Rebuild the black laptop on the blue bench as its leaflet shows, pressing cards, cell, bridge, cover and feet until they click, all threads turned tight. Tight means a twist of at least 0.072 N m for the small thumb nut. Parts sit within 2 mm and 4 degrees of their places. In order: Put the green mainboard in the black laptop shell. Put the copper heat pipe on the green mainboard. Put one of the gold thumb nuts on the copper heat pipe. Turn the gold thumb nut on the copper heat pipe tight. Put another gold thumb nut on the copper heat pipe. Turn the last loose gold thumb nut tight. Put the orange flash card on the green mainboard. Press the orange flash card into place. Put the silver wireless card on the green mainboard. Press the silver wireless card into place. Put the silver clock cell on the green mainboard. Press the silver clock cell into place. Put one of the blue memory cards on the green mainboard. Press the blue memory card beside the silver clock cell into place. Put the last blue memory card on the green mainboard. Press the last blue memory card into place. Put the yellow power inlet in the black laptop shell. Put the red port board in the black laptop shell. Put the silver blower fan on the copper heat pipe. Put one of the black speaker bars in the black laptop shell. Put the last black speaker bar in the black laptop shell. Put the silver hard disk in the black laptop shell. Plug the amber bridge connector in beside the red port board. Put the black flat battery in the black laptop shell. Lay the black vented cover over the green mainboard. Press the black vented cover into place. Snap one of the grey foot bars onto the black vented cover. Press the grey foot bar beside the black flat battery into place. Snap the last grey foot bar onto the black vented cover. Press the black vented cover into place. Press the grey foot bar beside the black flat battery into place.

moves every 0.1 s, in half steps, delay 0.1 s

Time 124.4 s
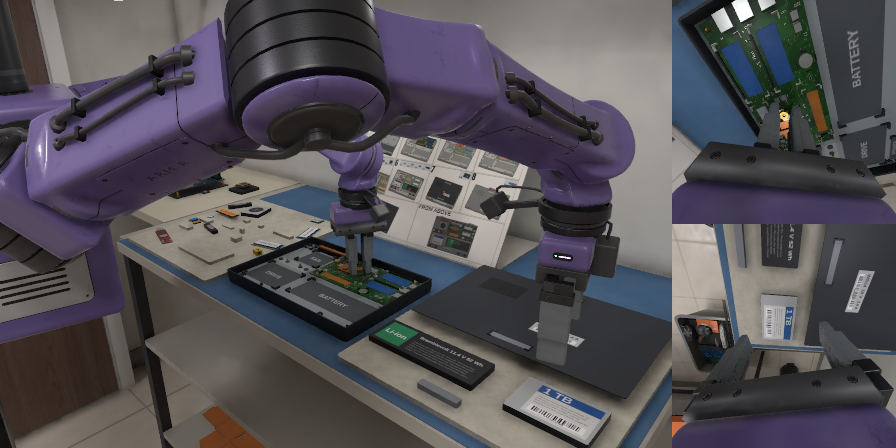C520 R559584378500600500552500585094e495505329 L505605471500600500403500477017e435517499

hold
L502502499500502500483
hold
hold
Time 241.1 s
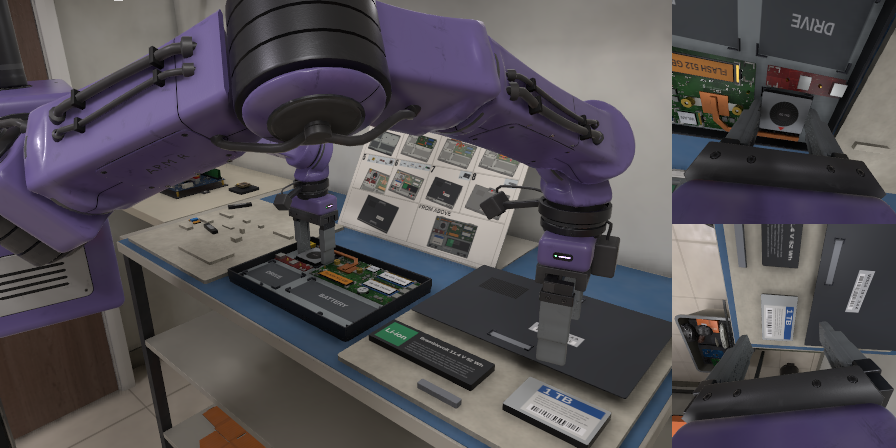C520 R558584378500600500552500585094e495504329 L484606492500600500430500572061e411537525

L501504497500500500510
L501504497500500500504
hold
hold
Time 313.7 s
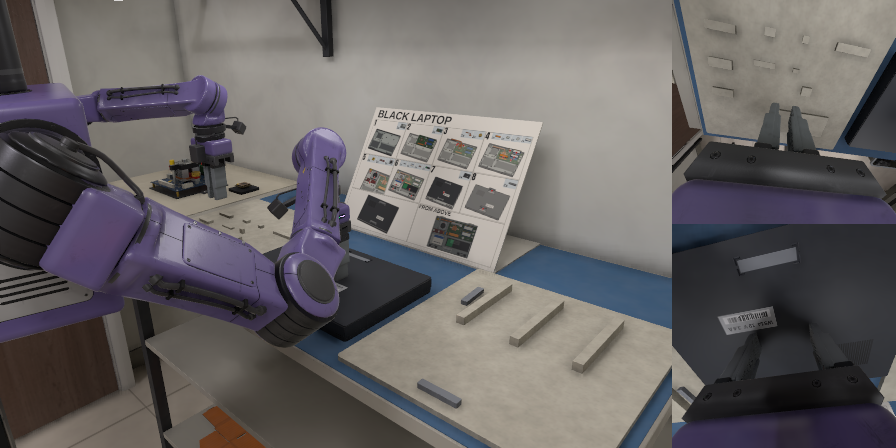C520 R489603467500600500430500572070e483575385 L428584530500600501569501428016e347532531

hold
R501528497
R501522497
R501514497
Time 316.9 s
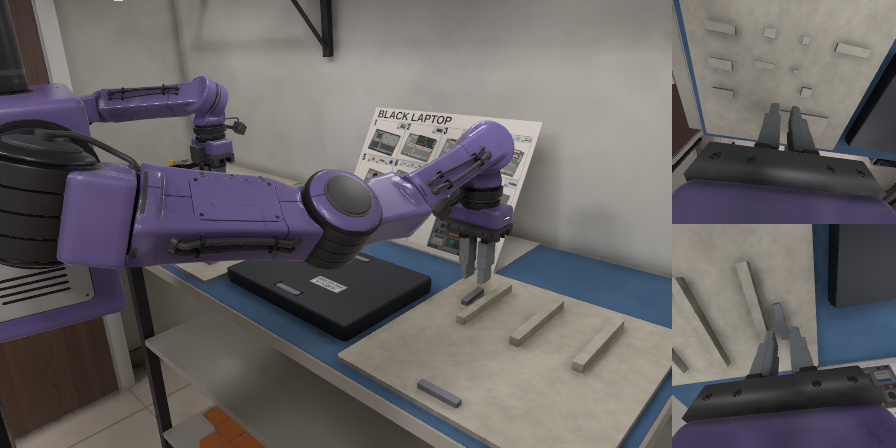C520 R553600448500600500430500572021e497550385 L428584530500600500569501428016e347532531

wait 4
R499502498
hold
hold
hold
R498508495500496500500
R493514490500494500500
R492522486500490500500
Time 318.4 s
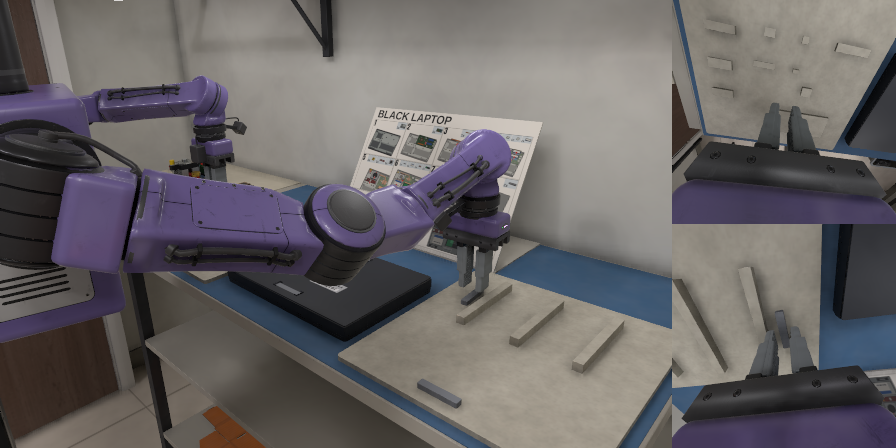C520 R552604446500600500426500568021e497554381 L428584530500600500569501428016e347532531

R499524498
R499516498
hold
hold
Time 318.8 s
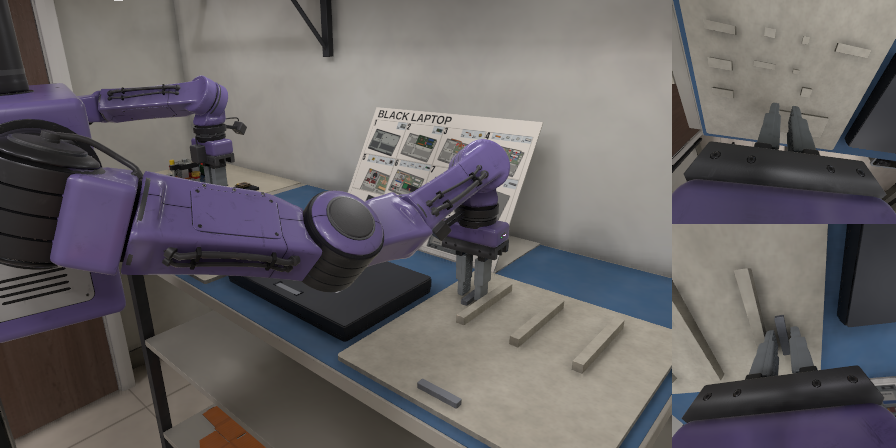C520 R552607446500600500426500567021e497555381 L428584530500600500569501428016e347532531

hold
R501504497500498500480
hold
hold
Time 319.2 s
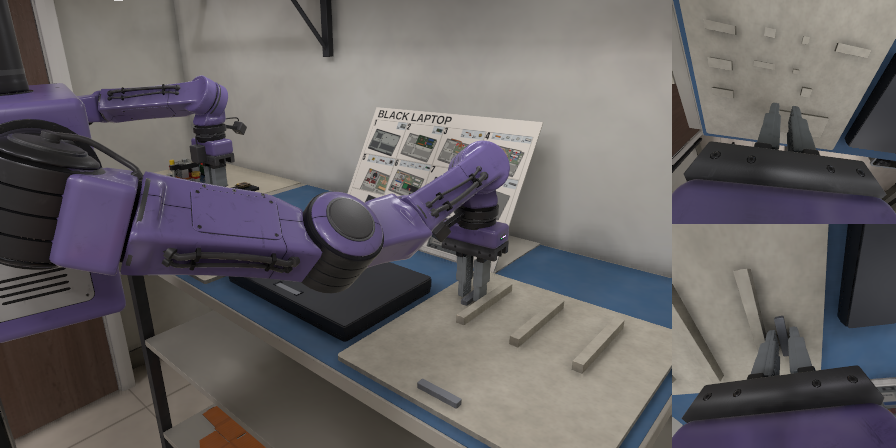C520 R552607446500600500426500567011e497555381 L428584530500600500569501428016e347532531

hold
R501502497
R501490497
R499476498
R496460500
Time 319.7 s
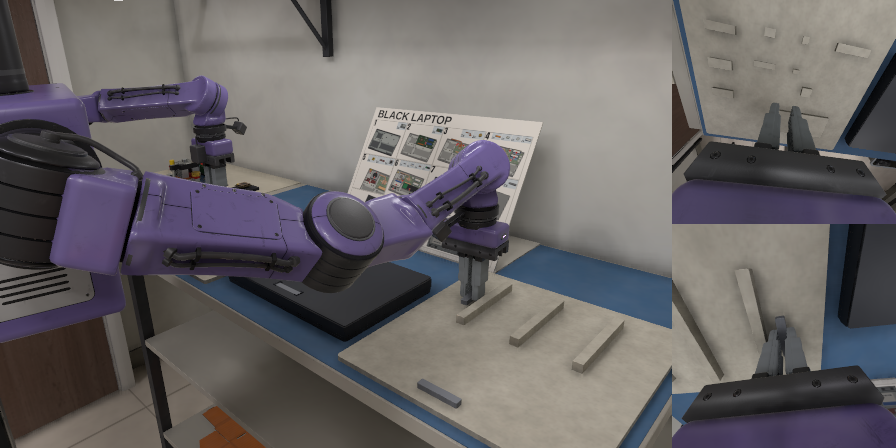C520 R552606446500600500426501567011e497555381 L429584530500600500569501428016e347532531

R488452499501498502500
R478454499501490502500
R462462499501478502500
R435468502500460500500
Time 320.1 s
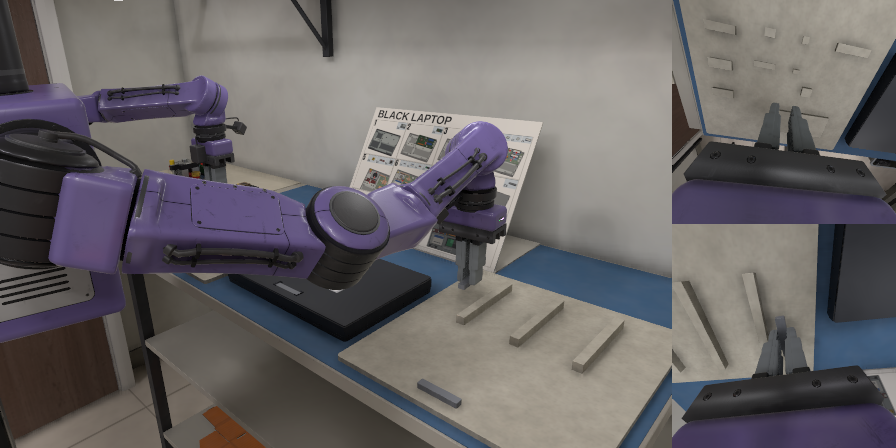C520 R549598446500600500423500563011e499553378 L428584530500600500569501428016e347532531

R408472503500446500500
R376472506500432500500
R353474508499420503500
R342478508499416503500
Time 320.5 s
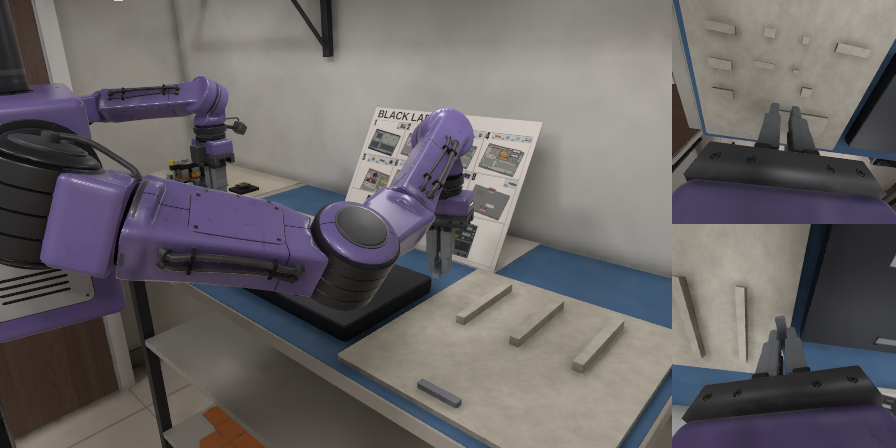C520 R532593448501600501406501535011e500556369 L429584530500600500569501428016e347532531

R346486506497416503500
R363492506499426503500
R386498504499436503500
R414500503499452503500
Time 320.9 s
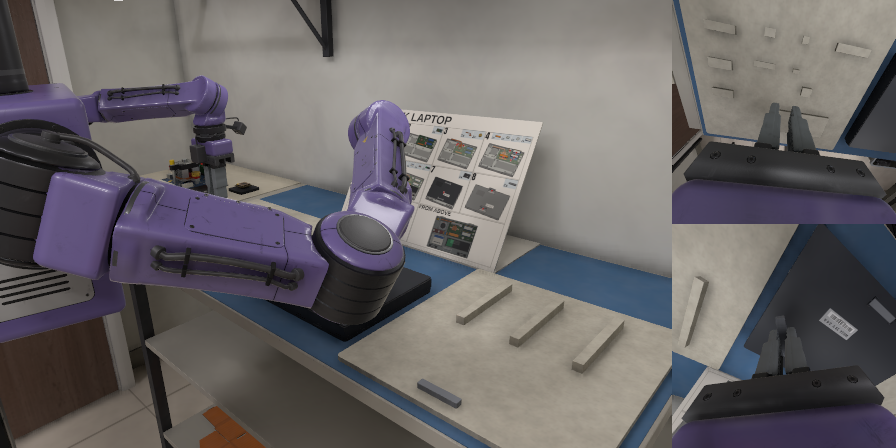C520 R511591449501600500400501497011e501556366 L428584530500600500569501428016e347532531

R433502501499462503500
R438504503501464502500
R429506503501460502500
R408510505500448500500
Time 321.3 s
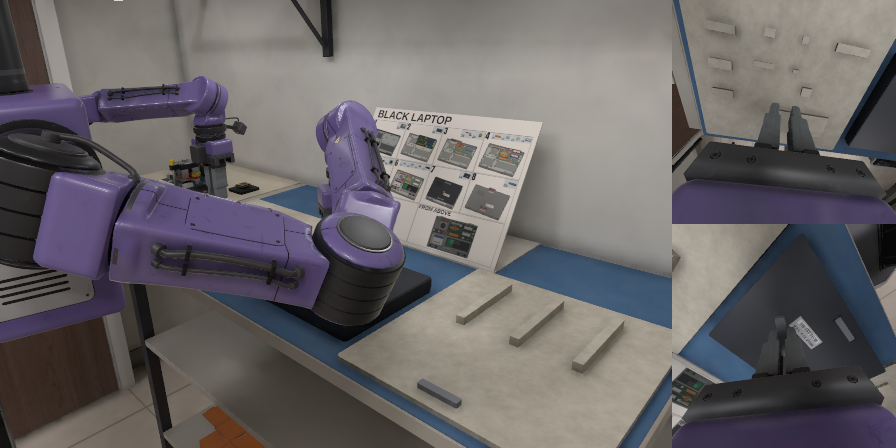C520 R500591450500600500403500474011e501556365 L429584530500600500569501428016e347532531

R389512505500440500500
R387516506500436500500
R395518505501442502500
R420522502501454502500
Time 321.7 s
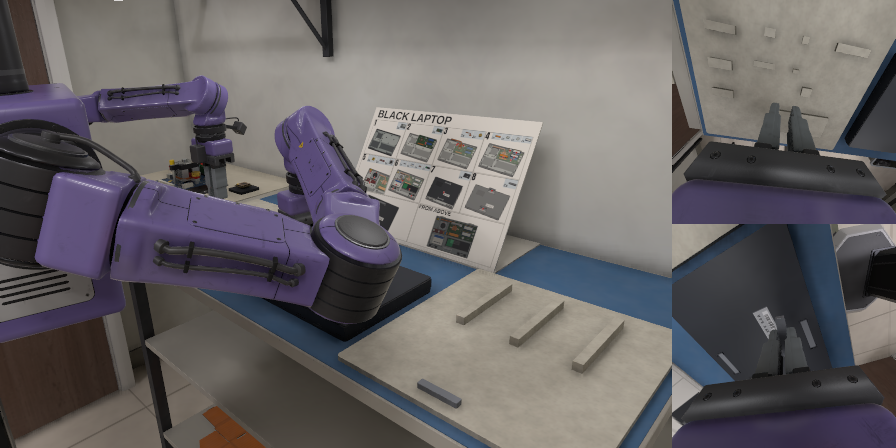C520 R481592451501600500419501442011e500557368 L428584530500600500569501428016e347532531

R444526501501468502500
R468530501500482500500
R482532499500490500500
R493526499
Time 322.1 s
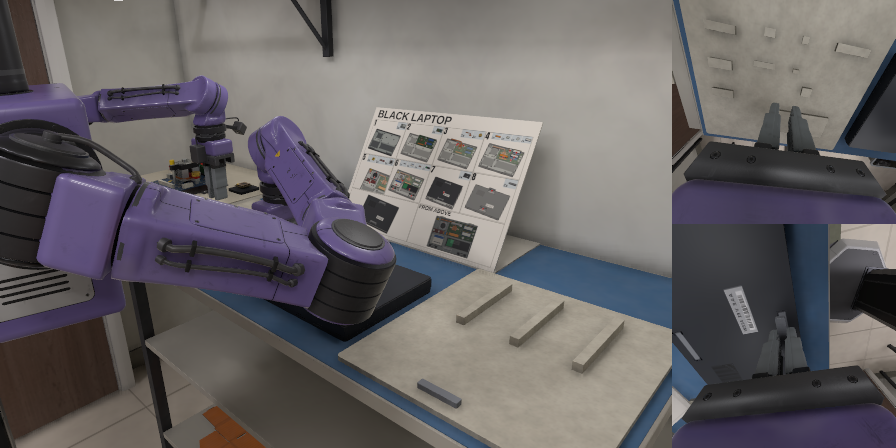C520 R473597452500600500428500431011e499559370 L428584530500600500569501428016e347532531

hold
hold
hold
hold
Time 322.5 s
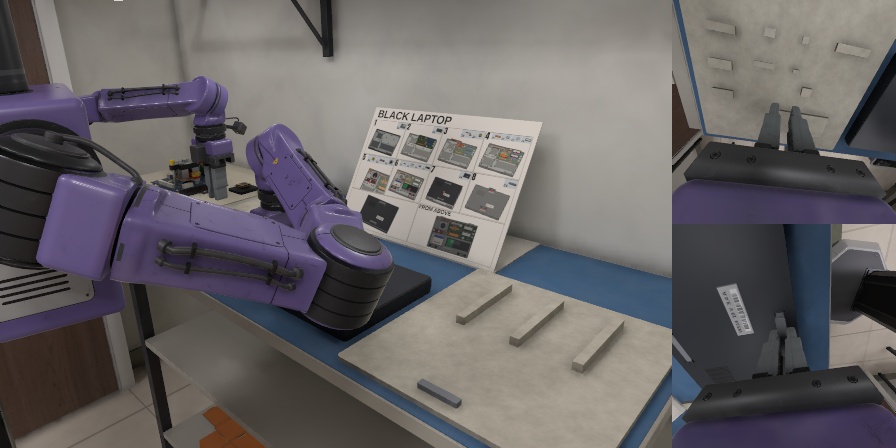C520 R473598452500600500428500430011e498560370 L428584530500600500569501428016e347532531

hold
hold
R504502498e493502523
hold
R504502498
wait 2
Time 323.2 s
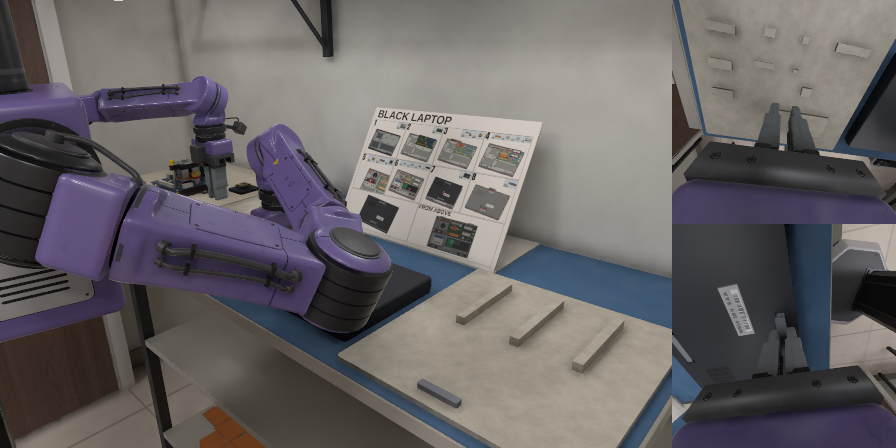C520 R473598452500600500428500430011e498561370 L428584530500600500569501428016e347532531

R501508497
R501514497
R501518497
R501520497
R502520499
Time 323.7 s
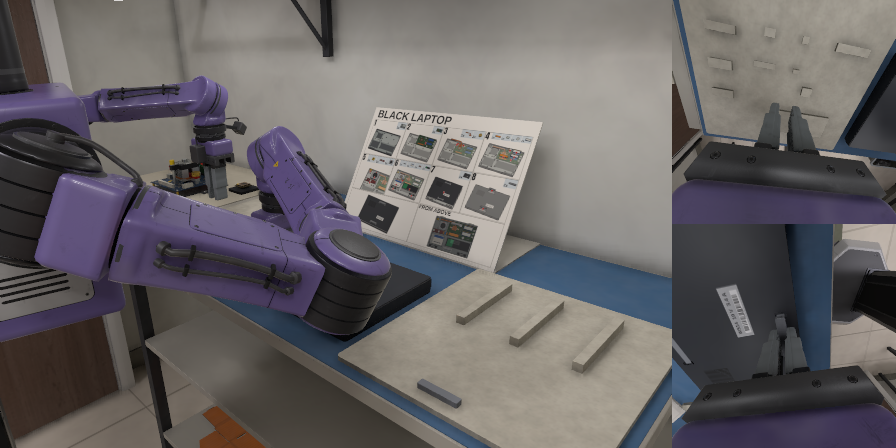C520 R473600452500600500428500430011e498562370 L428584530500600500569501428016e347532531

R502518499
hold
hold
R501506497
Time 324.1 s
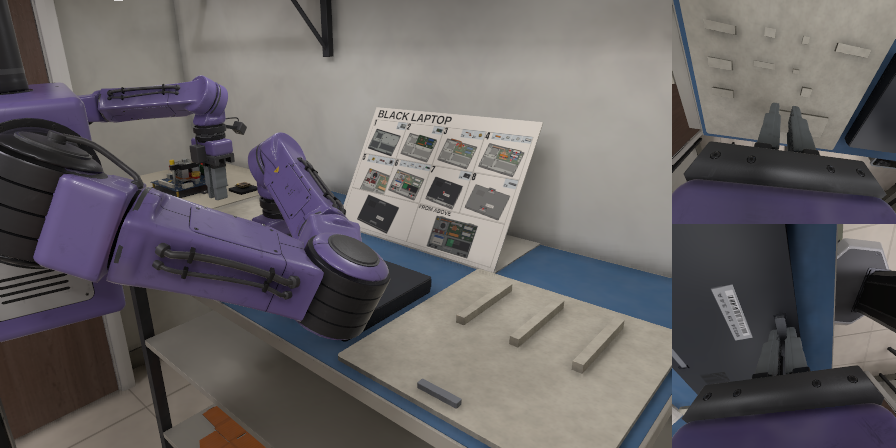C520 R473602452500600500428500430011e497563369 L428584530500600500569501428016e347532531

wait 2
R501514497
R501522497
R501528497
R501532497
R501534497
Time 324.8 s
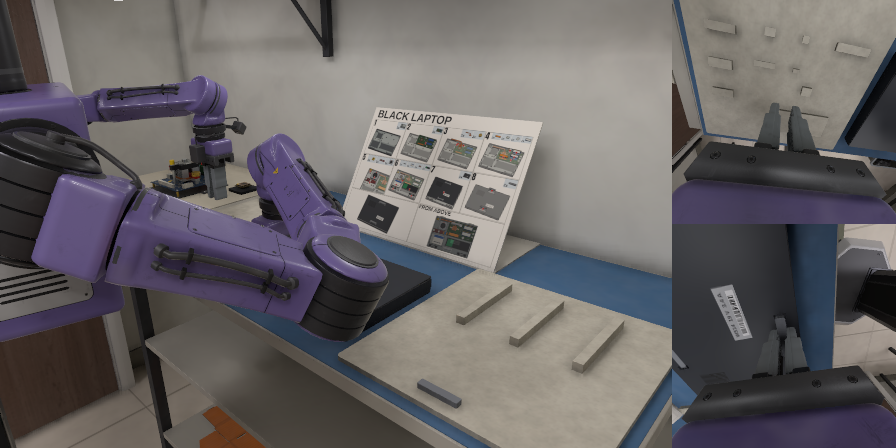C520 R473602452501600501428501430011e497563369 L428584530500600501569501428016e347532531

R501532497
R501524497
R501516497
R501506497
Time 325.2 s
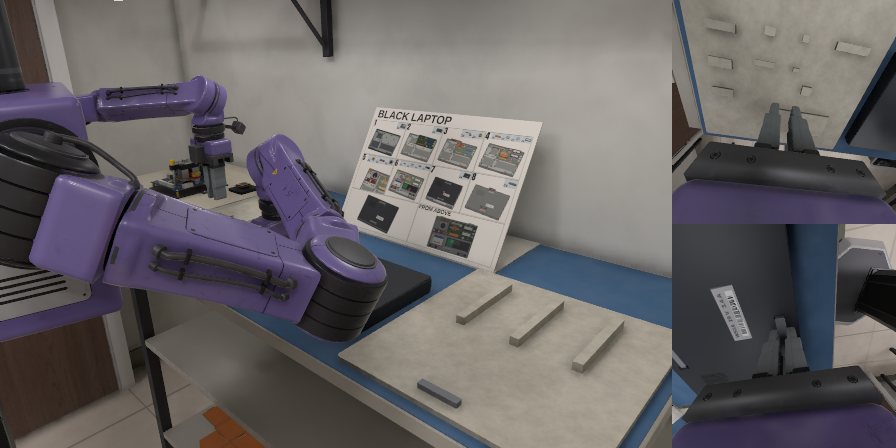C520 R473602452501600501428501430011e497563369 L428584530500600501569501428016e347532531

R501498497
hold
R501498497
hold
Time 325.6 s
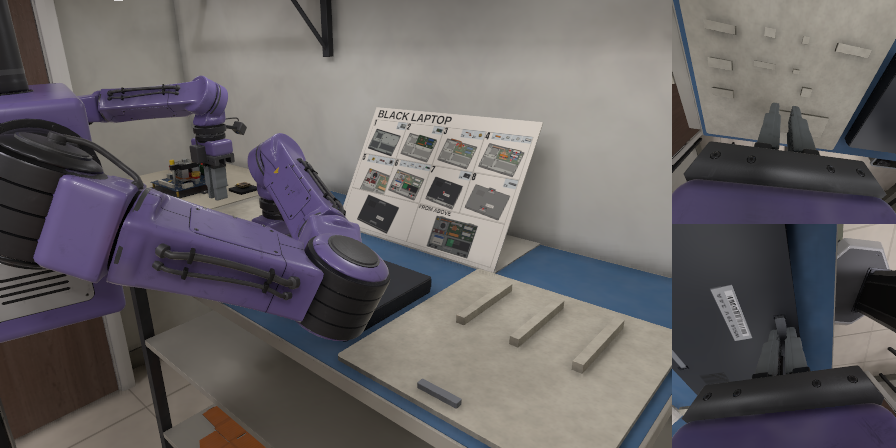C520 R473602452500600500428500430011e497563369 L428584530500600500569501428016e347532531

hold
hold
hold
R502508499
R502514499
